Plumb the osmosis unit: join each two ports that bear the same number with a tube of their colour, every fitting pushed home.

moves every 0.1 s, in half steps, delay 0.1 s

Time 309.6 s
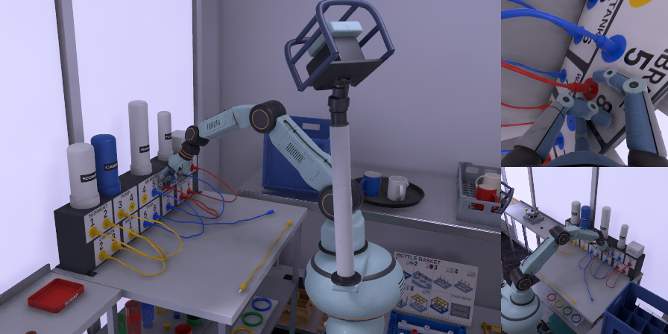C520 R419696721447584507423448537038t500528602i527505644m475505644e517609670

R529508490508504525500i498505503m501505502
R527508492507504521500i499506504m501506504
R521508495507504517500i500505504m501505504
R512506498506502511500i500503502m501503502
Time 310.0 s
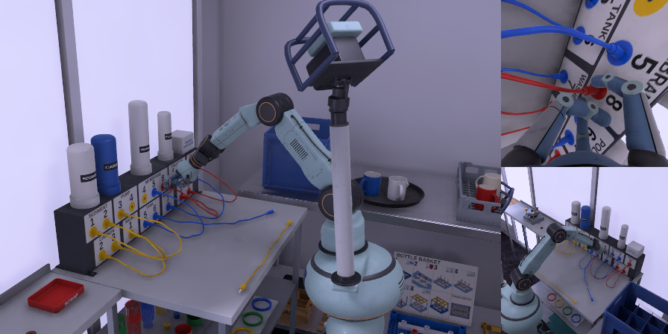C520 R424697719433573514434433536035t500528602i522508644m477509644e523602667

R504502499i500502501
hold
Rm501501500
Ri492496501m508496501
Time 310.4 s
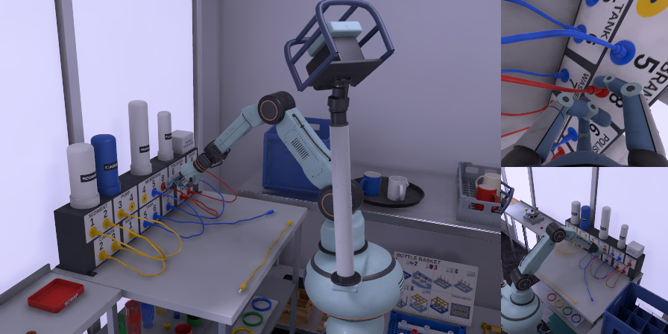C520 R426698719430570517438429534036t500528602i522512646m478512646e524601666

Ri485492494m515492494
Ri484491492m516491492
Ri484491491m516491491
Ri485493490m515493490
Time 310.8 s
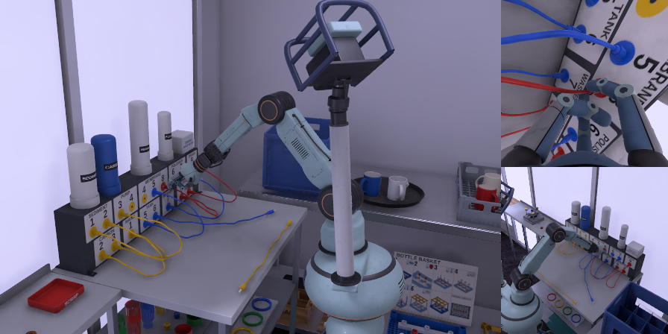C520 R425698719430570517438429534018t500528602i511504642m490505642e524601666

Ri484495489m515493489
Ri484496490m515495490
Rt500500499i484497490
Rt500499498
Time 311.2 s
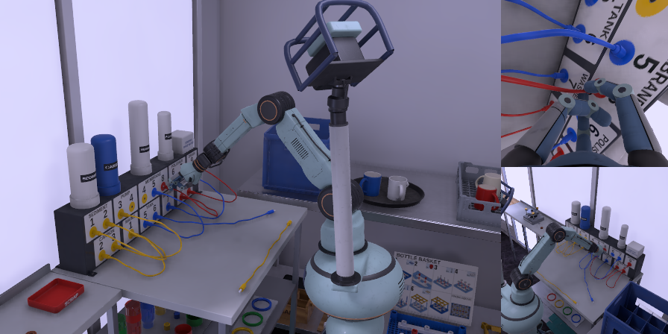C520 R425698719430570517438429534015t500528601i509502641m491503641e524601666

hold
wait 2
R496496501
R490492503
R483492507
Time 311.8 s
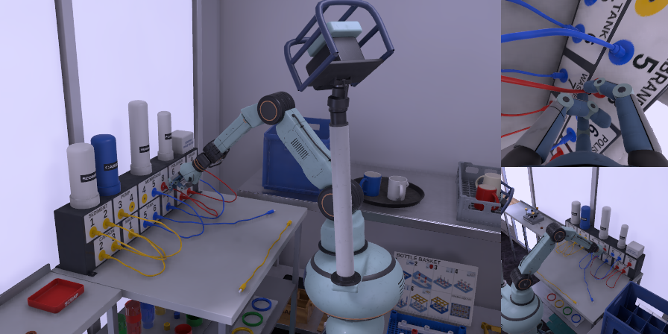C520 R425697719430570517438430534014t500527600i509501641m491501640e524601666

R477496510
R471498510t500501502
R468498513t500501500i488505496m514504495
R464498514t500500499i487506496m515505495
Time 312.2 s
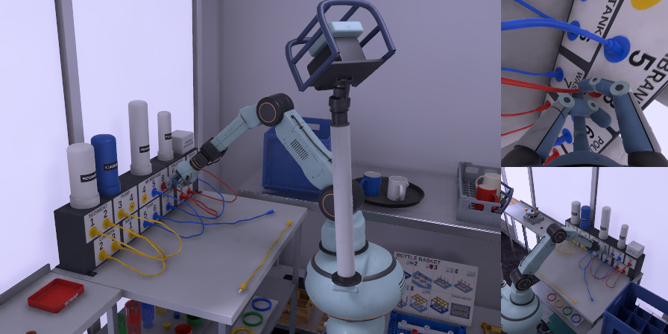C520 R422696720430570516438430534019t500528601i509492636m491492637e522603667

R462498514m515507496
R469500511
R475502510m509508499
hold
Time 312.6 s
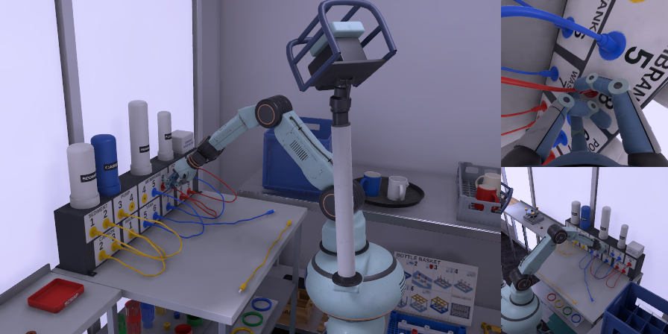C520 R419696721431570516437430534024t500528599i511486633m492486633e521605668

hold
R490504503
R504506499
R514506496
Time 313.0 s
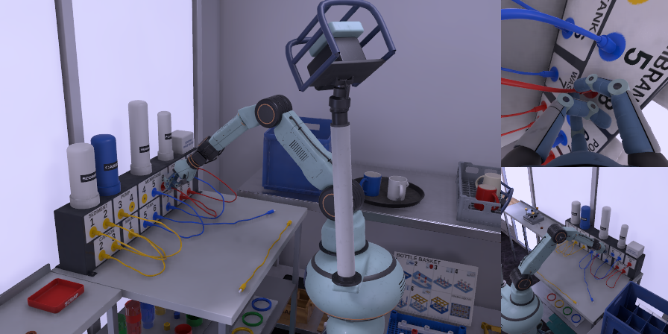C520 R420696721430570516438430534022t500527600i509488634m490488634e521604668

R519506495
R514504498i487504495m511501495
hold
Ri487500493m511498493
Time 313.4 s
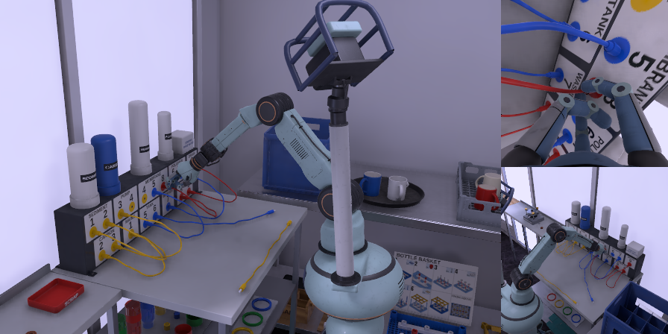C520 R422697720430570517438429534015t500527599i509498639m491498639e523602667

Ri488501494m511499494
Rt500500501i506504502m492504502
Rt500501502i508504499m492504499
Rm492503499
R500500500t500501502i508503499m491504500
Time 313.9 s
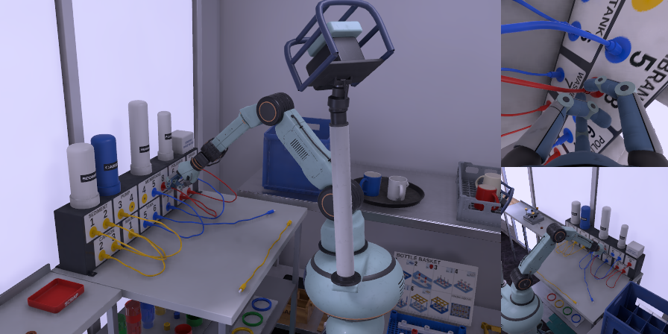C520 R423697720430570517438429534021t500528601i514501639m486501639e523602667

Rt500500501i506507505m495506505
Rt500499499i499505504m502505504
Rt500499498i495504503m506503503
Ri496502503m505502503
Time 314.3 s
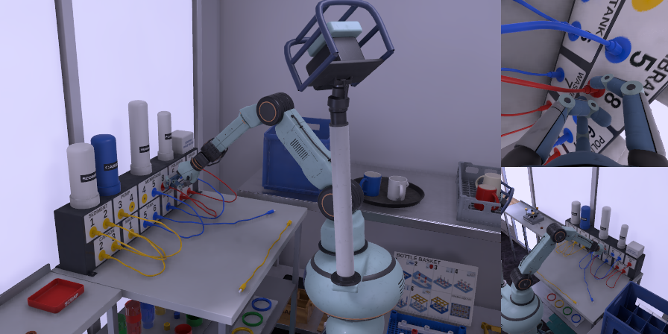C520 R423697720430570517438429534029t500528601i519507642m481507642e523602667

Rm501502503
Ri501502503m499502503
Rt500500501m499501502
hold
Rt500501502i500500501
R500498500500500498500
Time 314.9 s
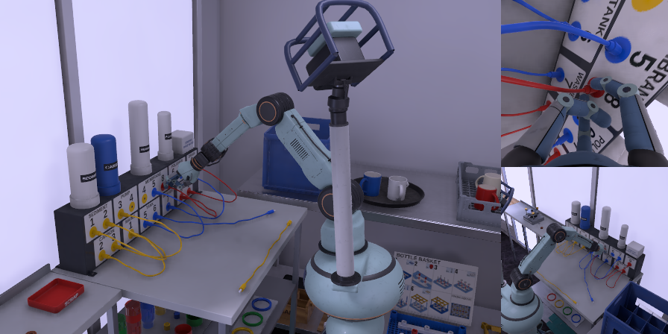C520 R423697720430570517438429534028t500528601i517510646m483509646e523602667

R506488499495500495500
R514476500492502489500
R535464501491514483500
R551456502493528479500
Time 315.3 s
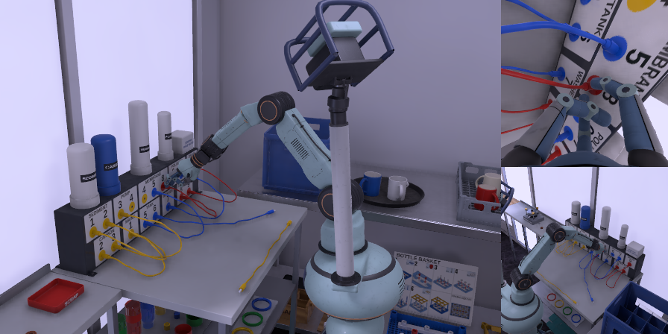C520 R424694720433573515435433537028t500529602i517509647m483509646e524600666

R566466506495540479500
R576488511499546482500
R579506514504550485500
R581518514506550487500
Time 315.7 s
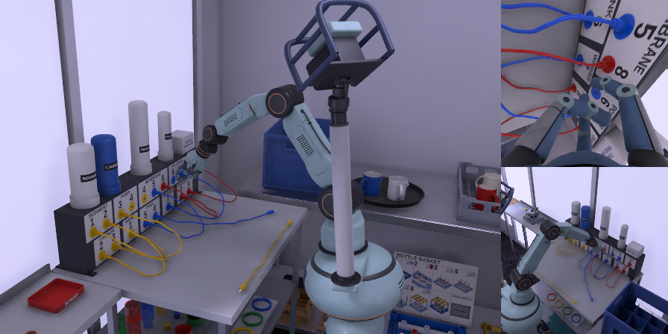C520 R438688721450582527439444556028t500529602i517509647m483509646e531593660

R579524512506552489500
R579528512505554495500
R581532514508554501500
R585534515509556505500
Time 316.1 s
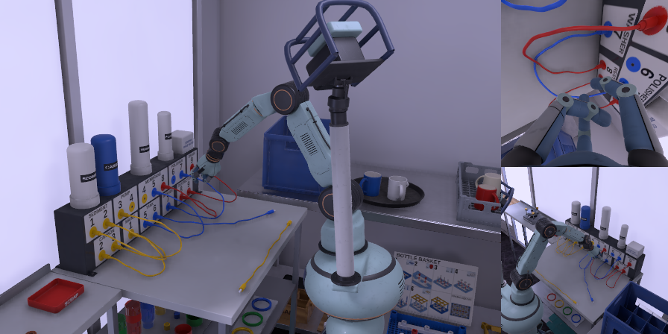C520 R456693724470583546461445574028t500529602i517509647m483509646e534589656

R590536517505560505500
R594536516500562502500
R594538518496562499500
R592538518491564497500
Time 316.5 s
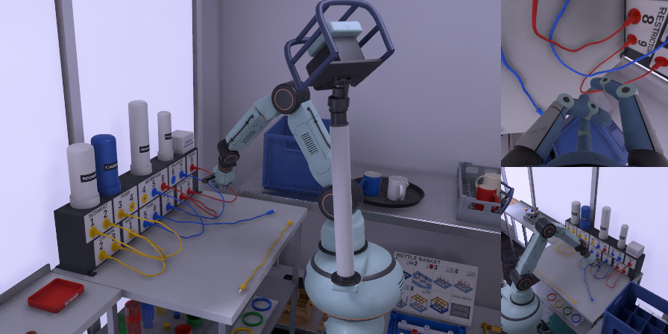C520 R477700728490581558497442581028t500529602i517509647m483509646e535589656

R592538518491564495500
R592538518490562498500
R592536518490562500500
R590534519490560500500
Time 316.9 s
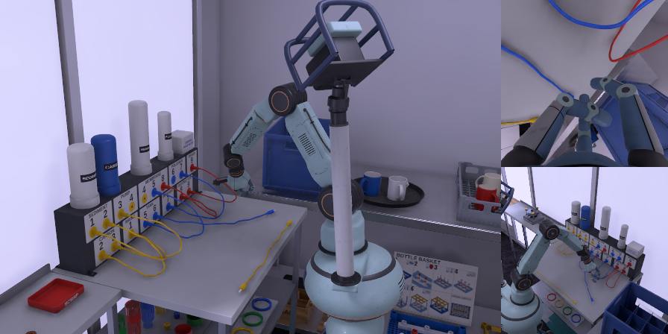C520 R498708731518585550535447577028t500529602i517509647m483509646e533592661

R584534518492556499500
R575530517494548501500
R563524513494536501500
R542514508496522501500
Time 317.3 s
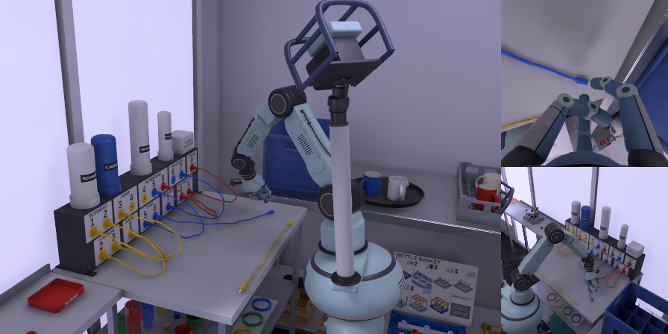C520 R517716735535588533564452559028t500529602i517509647m483509646e533596670

R515506504
hold
R498500500500500500500
hold
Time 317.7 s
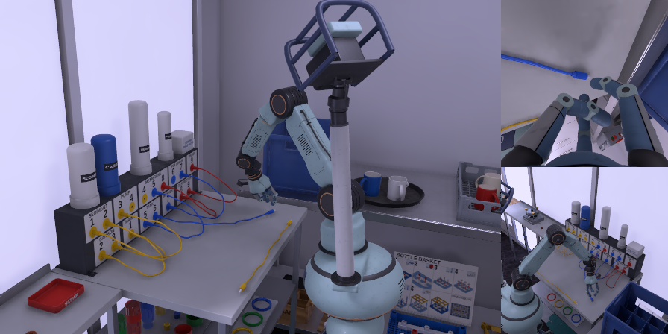C520 R522718736537588528570453554028t500529602i517509647m483509646e534597673

hold
R504516499500496500500
R506534499500494500500
R506538501500494500500
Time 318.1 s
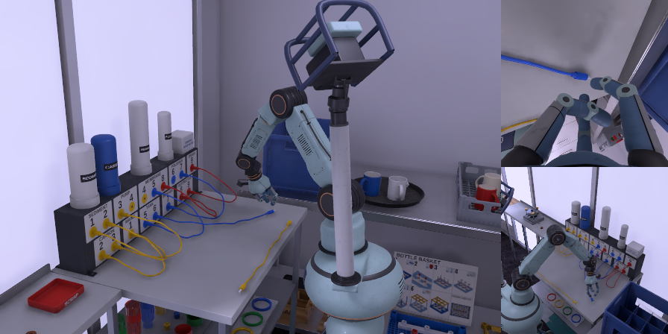C520 R523719736537588528570453554028t500529602i517509647m483509646e534597673

R504536501
R502530500500498500500
R502522498
R500512498
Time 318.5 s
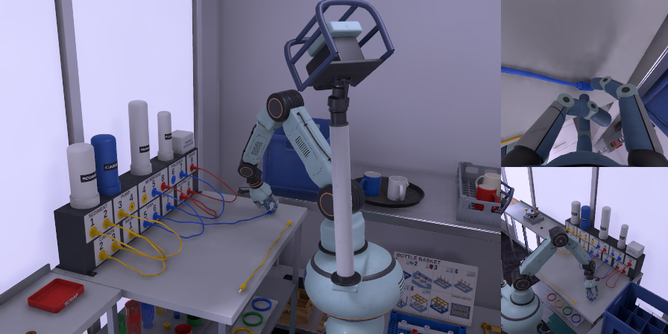C520 R524727736536588529568453556028t500529602i517509647m483509646e531601676

hold
hold
hold
hold
Ri492496500m509495500
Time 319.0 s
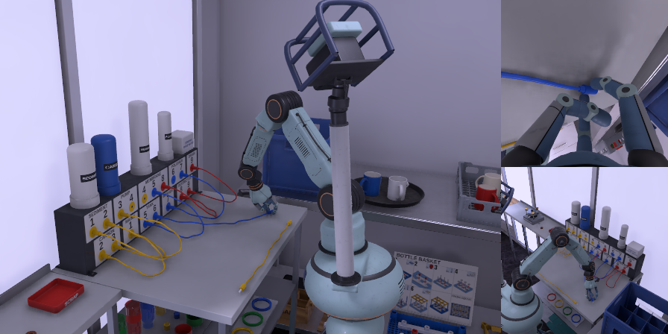C520 R524729736536588530568453556028t500529602i517509647m483509646e531602677

Ri483490493m517491493
Ri482490492m517490492
Ri480489487m521489487
Ri480492488m520493488
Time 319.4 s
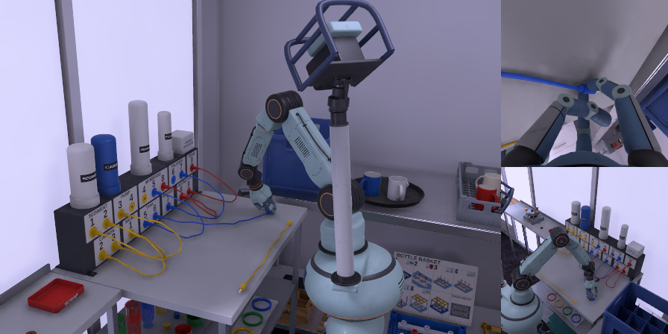C520 R524728736536588530568453556020t500529602i513505646m488504646e531602677

R500502500i481495489m520496489
hold
Rm519498490
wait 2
R500498500
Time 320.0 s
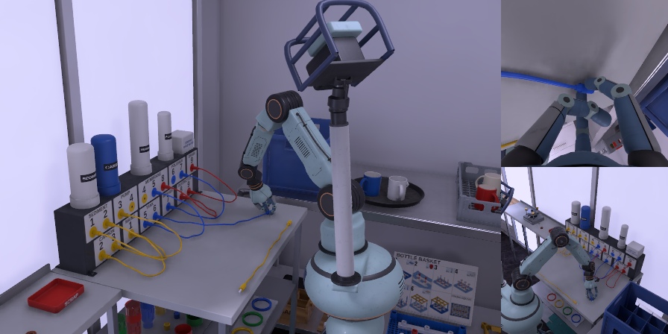C520 R524728736536588530568453556019t500529602i513502645m488501645e531602677

R498492500
R483480496500496500500
R467468493502492502500
R452456489505474503500
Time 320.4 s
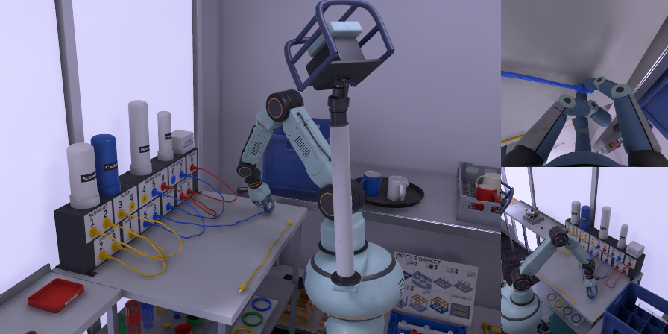C520 R521725735535588531567453558019t500529602i513502645m488501645e531601675

R442450489505454505500
R432450490505444507500
R422454494503438510500
R418460496502436510500
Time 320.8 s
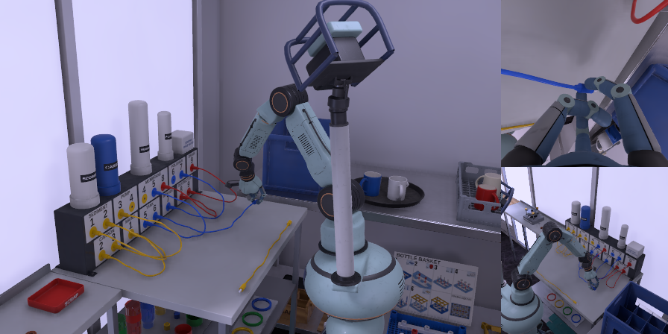C520 R507714734518588544545453576019t500529602i513502645m488501645e534594667

R417462497502436510500
R417464497497438507500
R417464499493440505500
R423468500491442507500
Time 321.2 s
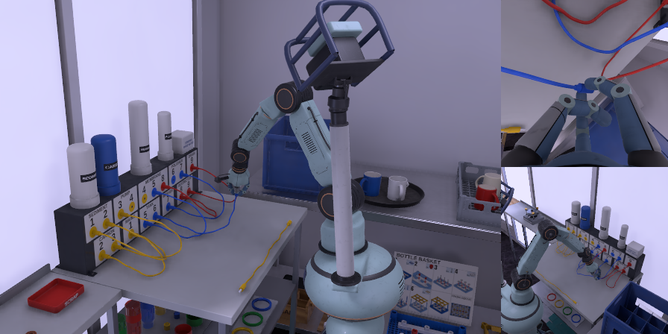C520 R487706733491589545507456589019t500529602i513502645m488501645e537590661

R427470499491444509500
R431470500494446511500
R431470500496448513500
R429472499496446515500
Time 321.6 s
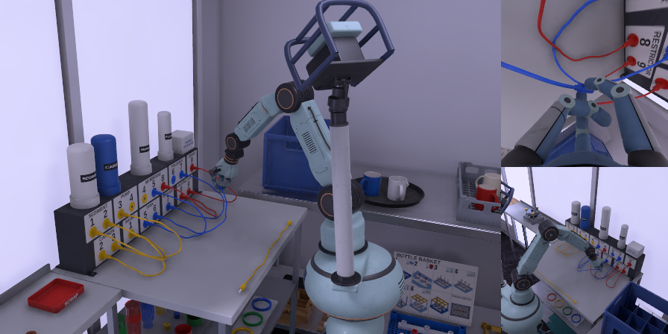C520 R471699733469589532473459587019t500529602i513502645m488501645e538590663

R423470500496442517500
R417466501496438517500
R412470505496436513500
R410480510493438509500
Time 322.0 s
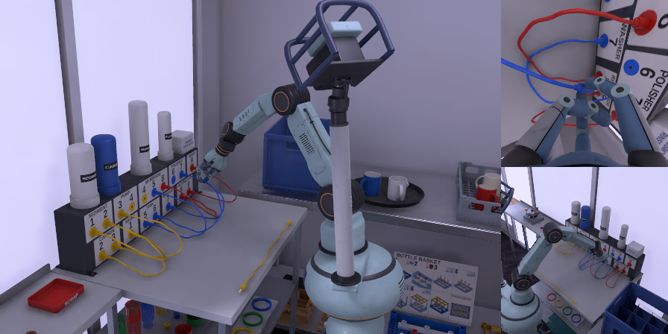C520 R453692733449585512443456569019t500529602i513502645m489501645e536593668

R418496517491446507500
R432510521493460505500
R453518521496478503500
R470518517
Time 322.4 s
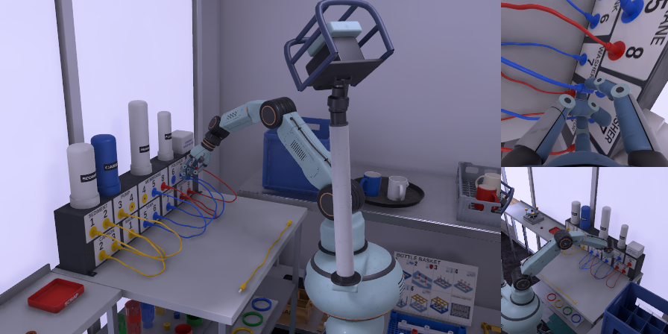C520 R436691736446583490424456547019t500529602i513502645m489501645e526608680

R485512508
hold
hold
hold
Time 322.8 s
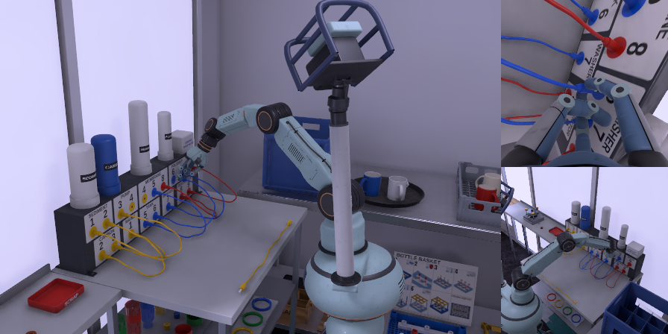C520 R433693738445583489423456546019t500529602i513502645m489501645e523614684

hold
R493506505
R485510510
R485512510
R489508508
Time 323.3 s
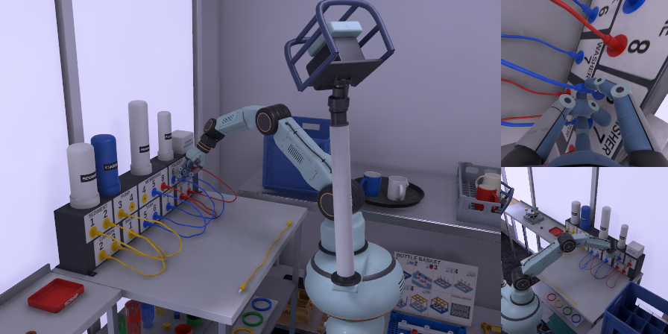C520 R432695739445583489423456546019t500529602i513502645m489501645e522616685

R491506505
R491504505
R492502503
R494500503
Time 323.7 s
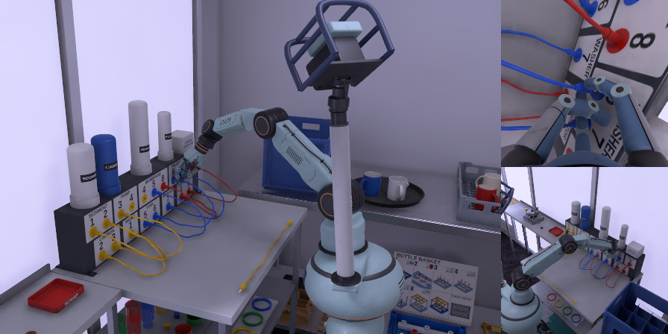C520 R430696740446583489423456547019t500529602i513500645m489499644e520619686

R494500503
hold
hold
hold
hold
